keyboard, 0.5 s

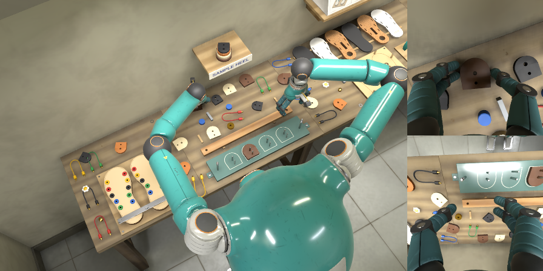R 264 1324 816, 0 100 0, -88 0 -48, 68, tips 0 -43 145, 12 42 147, -12 42 147. L -121 1456 928, -10 92 39, 99 6 10, 57, tips 0 38 145, 12 -36 146, -12 -37 147. Base. Camera 1475, -5 88 47, 100 6 0

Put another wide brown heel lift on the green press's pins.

R> x1 L> r9 s1 x21 thumb 0 -5 -1 index 0 5 -1 middle 0 4 -1
